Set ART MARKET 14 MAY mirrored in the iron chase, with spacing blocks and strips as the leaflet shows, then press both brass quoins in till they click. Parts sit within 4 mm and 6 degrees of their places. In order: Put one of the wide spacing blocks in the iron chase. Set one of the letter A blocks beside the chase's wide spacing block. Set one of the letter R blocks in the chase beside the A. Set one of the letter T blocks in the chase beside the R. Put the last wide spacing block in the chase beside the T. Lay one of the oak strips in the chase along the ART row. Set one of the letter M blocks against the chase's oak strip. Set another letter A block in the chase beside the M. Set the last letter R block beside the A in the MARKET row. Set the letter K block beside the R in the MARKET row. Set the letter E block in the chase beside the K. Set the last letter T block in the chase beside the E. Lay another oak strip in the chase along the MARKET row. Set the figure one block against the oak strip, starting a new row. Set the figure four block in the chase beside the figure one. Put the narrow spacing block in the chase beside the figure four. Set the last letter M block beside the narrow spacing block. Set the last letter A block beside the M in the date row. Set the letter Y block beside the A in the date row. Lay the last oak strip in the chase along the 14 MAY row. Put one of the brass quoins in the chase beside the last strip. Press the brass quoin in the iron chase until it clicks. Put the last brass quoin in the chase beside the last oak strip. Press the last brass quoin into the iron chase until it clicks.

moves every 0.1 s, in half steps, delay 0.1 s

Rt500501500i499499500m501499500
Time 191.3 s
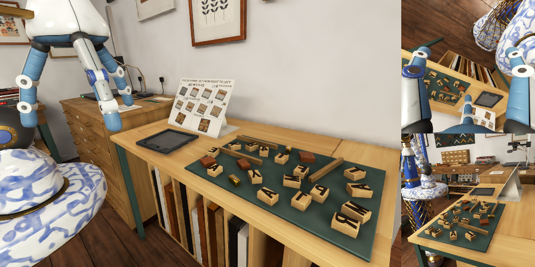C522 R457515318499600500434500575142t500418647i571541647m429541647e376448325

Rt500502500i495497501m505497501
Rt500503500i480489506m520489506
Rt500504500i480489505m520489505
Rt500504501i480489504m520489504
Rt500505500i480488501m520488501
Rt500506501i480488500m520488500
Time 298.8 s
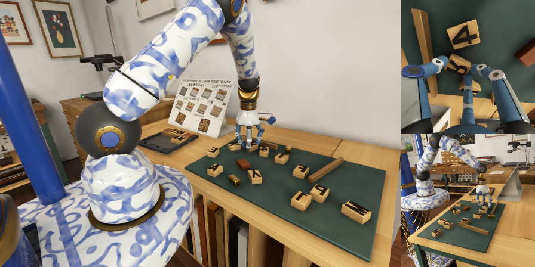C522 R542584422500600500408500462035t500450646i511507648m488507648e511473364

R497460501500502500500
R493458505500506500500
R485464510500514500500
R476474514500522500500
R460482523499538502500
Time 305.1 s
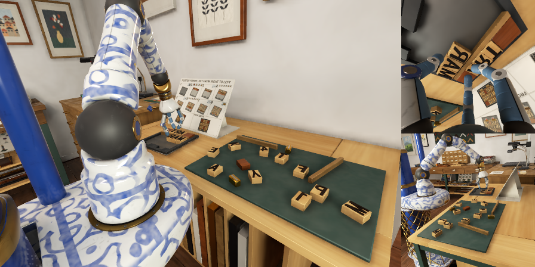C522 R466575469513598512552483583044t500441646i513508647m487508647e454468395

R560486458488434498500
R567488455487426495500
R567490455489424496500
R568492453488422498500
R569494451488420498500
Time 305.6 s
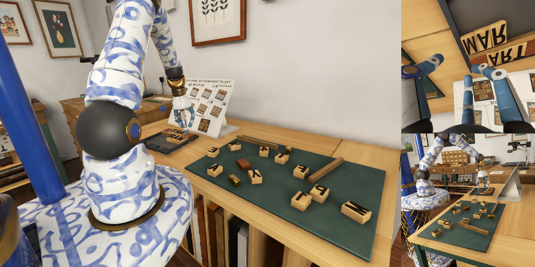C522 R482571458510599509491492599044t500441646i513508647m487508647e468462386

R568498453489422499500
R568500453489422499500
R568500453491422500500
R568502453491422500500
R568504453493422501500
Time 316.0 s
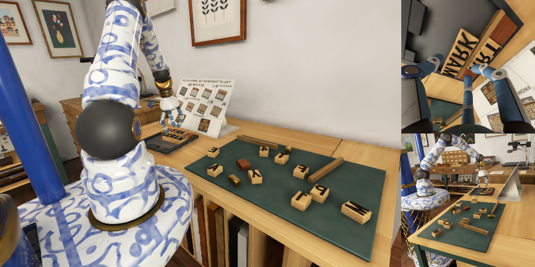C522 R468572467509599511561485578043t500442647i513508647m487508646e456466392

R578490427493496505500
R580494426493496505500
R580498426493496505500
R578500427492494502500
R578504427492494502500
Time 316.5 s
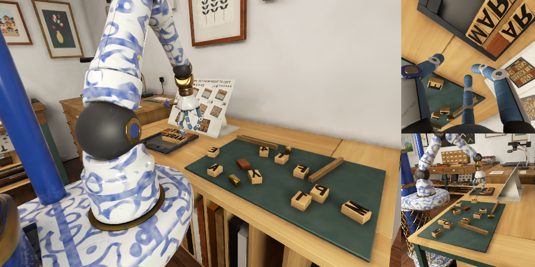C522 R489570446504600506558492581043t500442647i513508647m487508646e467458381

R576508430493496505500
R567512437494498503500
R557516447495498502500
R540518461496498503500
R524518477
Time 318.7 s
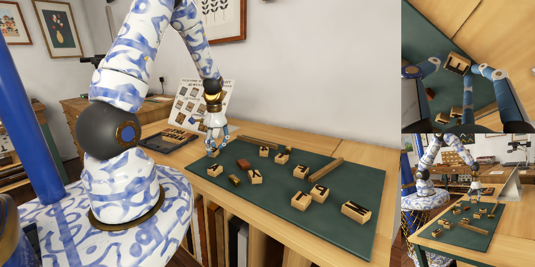C522 R510584425500600500554500584040t500445647i513508647m488507646e481461378

Rt500507500i498499500m502499500
Rt500507499
Rt500507499i499498500m501498500
Rt500508499i499497500m501497500
Ri500496500m500496500
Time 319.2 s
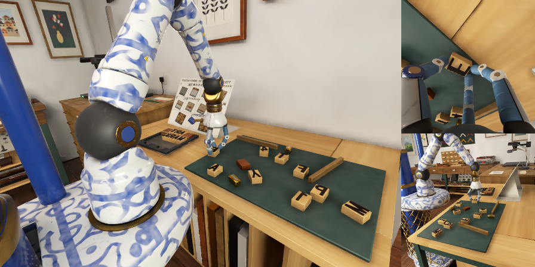C522 R510584425500600500554500584035t500451647i512508647m489508647e481461378

hold
hold
R500486500
R500468500
R497458501
R494458506
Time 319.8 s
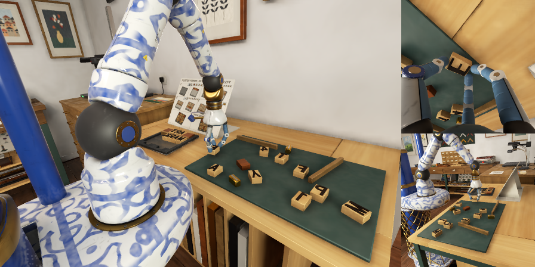C522 R510579425500600500554500584035t500451647i512508648m488508648e479459375

R484464516
R471472527
R453478543498502499500
R437484559500504500500
R422490573499506502500
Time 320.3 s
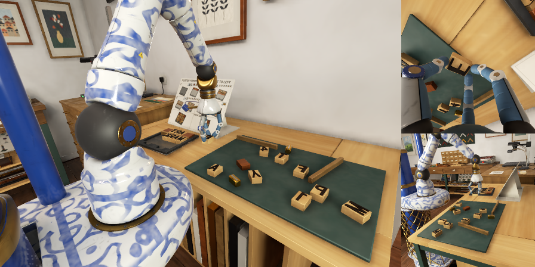C522 R504571431501600500554500584035t500451647i512508648m488508648e475457375

R414492580499506502500e464518544
R412496579500504500500
R411498581502504501500
R412502584502506501500
R413506582502506501500
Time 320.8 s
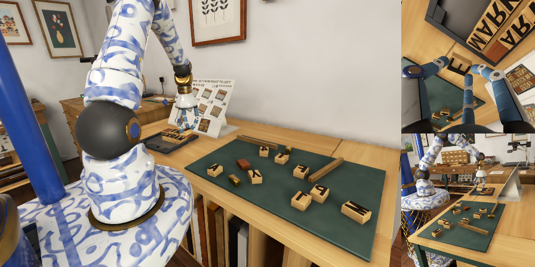C522 R481569453500600499558501581035t500451647i512508648m488508648e466462387

R412510579502504501500
R412514579502504501500
R424516570502504501500
R437520559502504501500
R459522541
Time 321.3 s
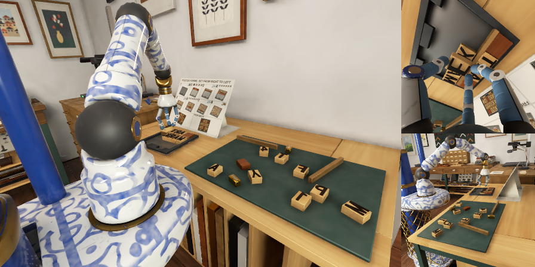C522 R457573475500600499562501578035t500451647i512508648m488508648e456476402

R476520526
R490512510
hold
hold
hold
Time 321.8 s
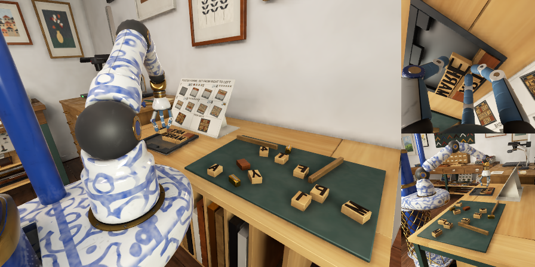C522 R451577481500600499563501578035t500451647i512508648m488508648e452483407

hold
R500498500
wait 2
R501510498510502490500
R502518497521504482500
R498520495520502484500
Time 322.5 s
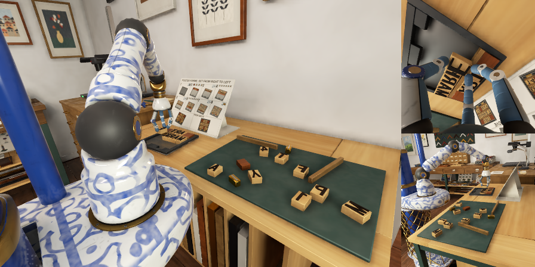C522 R451578481503600503564496577035t500451647i512508648m488508648e451481406

R498520495513500489500
R499516497507500495500
R500510500504500497500
R504506500
R506502501
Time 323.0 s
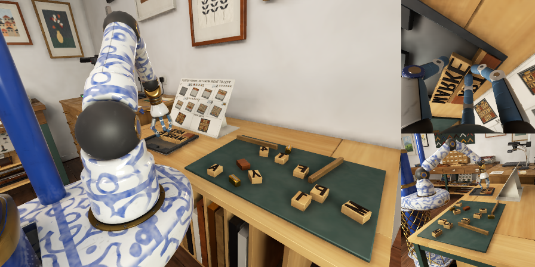C522 R451582481512598514563482575035t500451647i512508648m488508648e446478403

hold
R502500501
R502500501
hold
Rt500494500i502500500m498500500
Rm497499500
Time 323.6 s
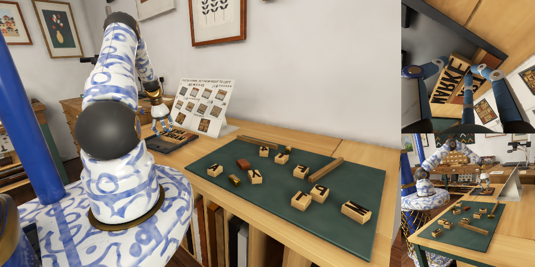C522 R452583481512598514563482575035t500451647i512508648m489508648e446478403

Rt500494500i503500500
Rt500494500m498500500
Ri501501500m499501500
Rt500498500
Ri500501499m500501499
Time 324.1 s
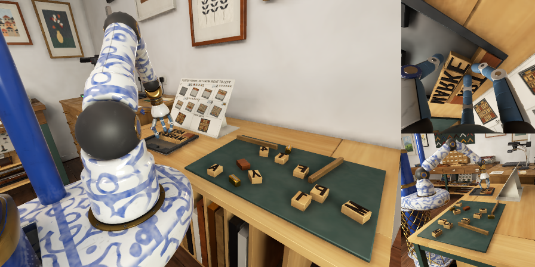C522 R452583481512598514563482575045t500441647i514508647m486508647e446478403

Rm501501499
Ri499500499m501500499
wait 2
R500490500
R500480500
R504474497
R508474493
R518476487
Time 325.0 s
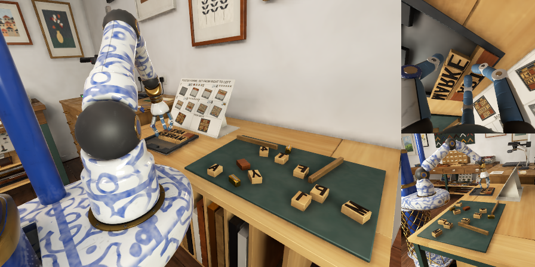C522 R452579481512598514563482575044t500441647i514508647m486508647e447476402

R531476481497500501500
R550480468496502503500
R569484454
R584486444498502503500
R591488439496502503500
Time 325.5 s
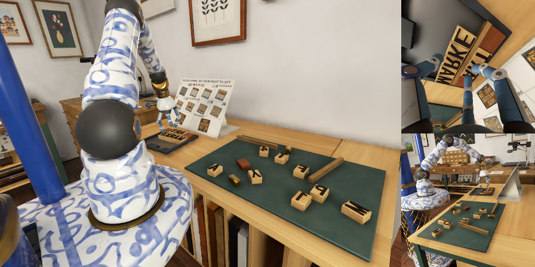C522 R464574473511599513564483575044t500441647i514508647m486508647e453469396

R597490437496504503500
R598490436496504503500
R597492437496502503500
R597494437495502502500
R595496436495504502500
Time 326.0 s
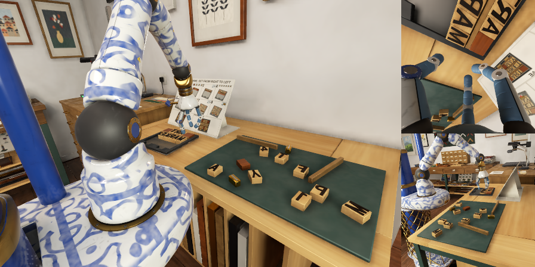C522 R490571456508599510566487574044t500441647i514508647m486508647e466462386

R595496436496504503500
R595498436496504503500
R595500436496504503500
R597498437496502503500
R597498437496502503500
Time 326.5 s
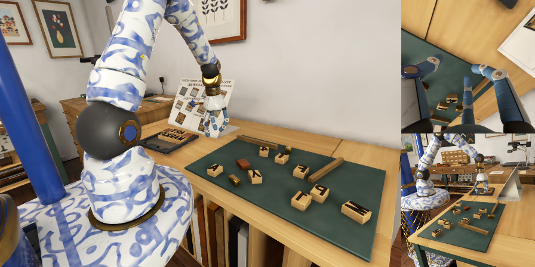C522 R516570438506600507569491572044t500441647i514508647m486508647e478459378

R595502436496504503500
R595504436495504502500
R597504437
R597504437497502501500
R595506436496504503500
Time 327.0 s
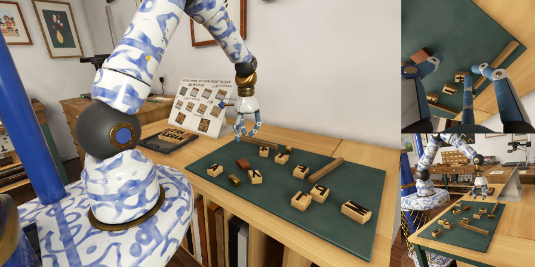C522 R543571420503600503571495570044t500441647i514508647m486508647e491462373

R591510439496504503500
R583512446497502501500
R568512456497502501500
R548514467
R530516480
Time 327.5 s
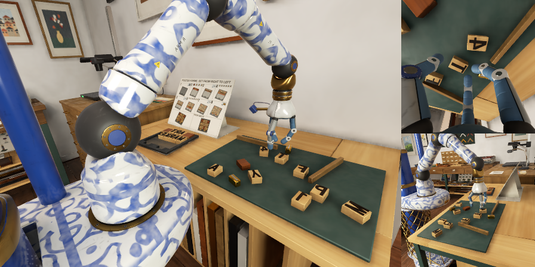C522 R566573404500600500573500569044t500441647i514508647m486508647e505470369

R512508491
R504502497
hold
hold
hold
R500514504
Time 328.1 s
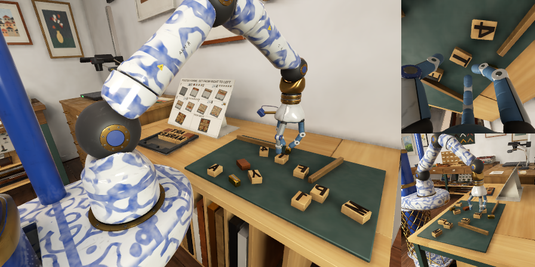C522 R570576401500600500573500568044t500441647i514508647m486508647e508472369

R501528507
R502532505
R499530502
R500522500
R500512500
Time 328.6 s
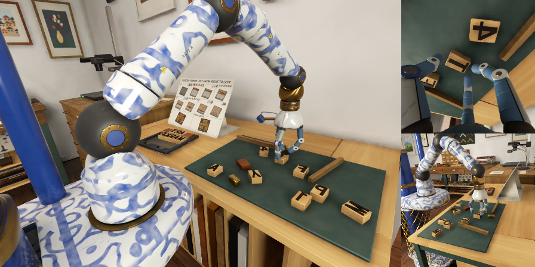C522 R570582402500600500573500568044t500441647i514508647m486508647e510476370

R500506500
hold
R500500500
hold
Rt500507500i498499500m502499500
hold
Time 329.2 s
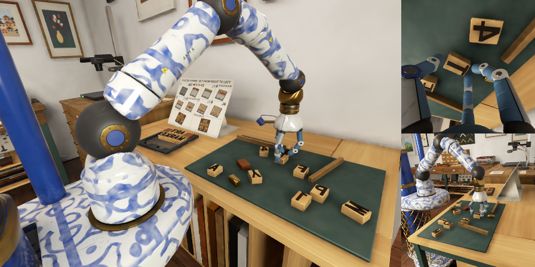C522 R571584402500600500573500568044t500442647i514508647m486508647e510476371

Rt500507500
Rt500506500i498499500m502499500
Rt500506500
Rt500507499i499498500
Rt500507499m501498500
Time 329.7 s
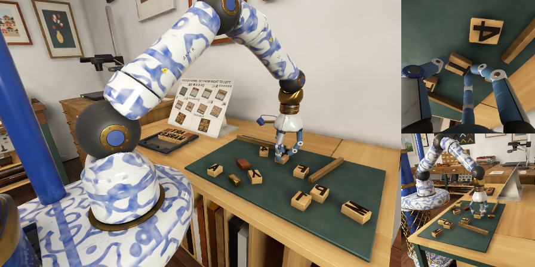C522 R571584402500600500573500568036t500450647i512508647m488508647e510476371

Ri499497500m501497500
Ri500496500m500496500
hold
Ri499495499m501495499
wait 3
R500484500
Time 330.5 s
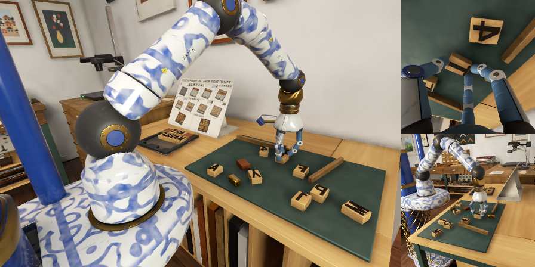C522 R571584402500600500573500568035t500451646i512507648m489507648e510476371

R498468499
R495460502
R493458505
R483466514
R469474522
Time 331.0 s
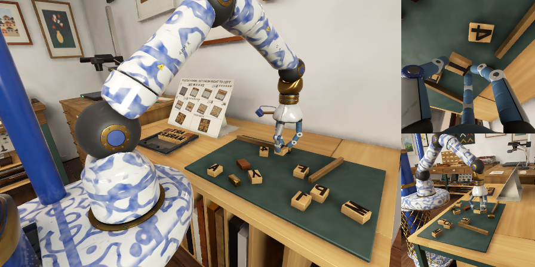C522 R569575403501600500573499568035t500450646i512507648m489507648e507473369

R445482536499498502500
R424486549
R411488560500498500500
R401490566500496500500
R397492569
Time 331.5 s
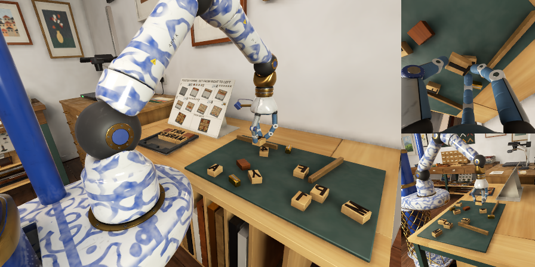C522 R550571416501600500572499570035t500450646i512507648m489507648e497466373

R400494568499498502500
R398496567499498502500
R398498567501496503500
R400496568
R400498568500498500500
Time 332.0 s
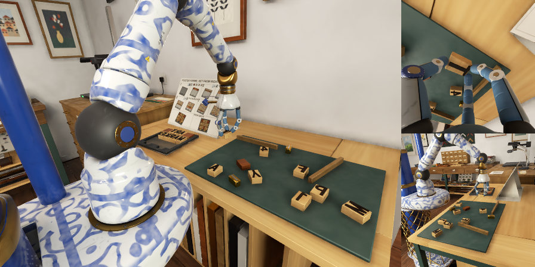C522 R522570435500600500570500572035t500450646i512507648m489507648e484462379

R397500569500496500500
R398500567
R399502565501498503500
R398504567
R398504567500496500500
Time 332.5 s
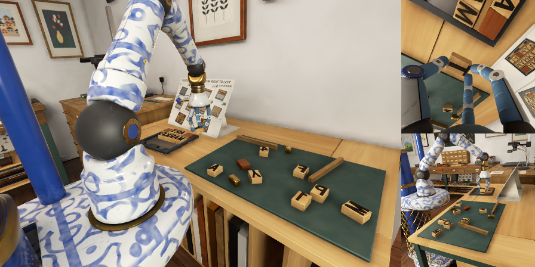C522 R494570454500600499568500573035t500450646i512507648m489507648e473464388

R398504567
R398506567502498501500
R400508568502496501500
R400510568
R401512566502498501500
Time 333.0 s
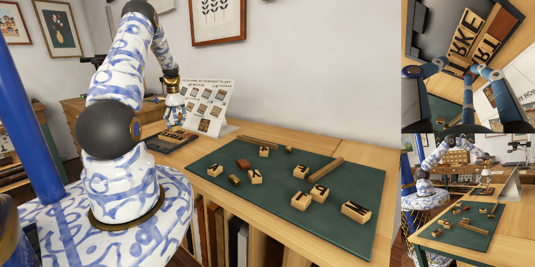C522 R466572473501600499566500575035t500450646i512507648m489507648e461473399

R410514558502498501500
R428516547502498501500
R449516533502498501500
R469514522
R485508510
